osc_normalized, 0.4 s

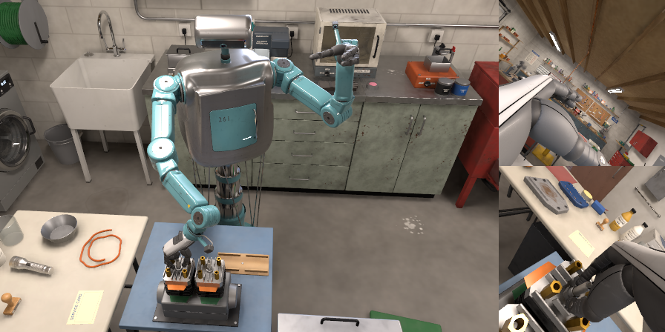R 570 -355 977, 0 0 -100, -21 -98 0, 10, tips 15 30 124, 15 66 125, 7 44 73. L 511 152 1592, 27 -96 5, -92 -28 -27, 96, tips 15 12 123, 21 -106 124, 4 -106 125. Base. Camera 1383 -418 2015, -73 28 -62, 36 93 0

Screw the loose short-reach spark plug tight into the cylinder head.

[0.000, 0.000, 0.000, 0.000, 0.000, 0.000, 1.00, 0.000, 0.048, -0.001, 0.004, -0.032, 0.001, 0.000, 0.000, 0.000, 0.000, 0.000, 0.000, 0.000, 0.000, 0.000, -1.00, 0.000, 0.000, 0.000, 0.000, 0.000, 0.000, 0.000, 0.000, 0.000, 0.000, 0.000, 0.000]
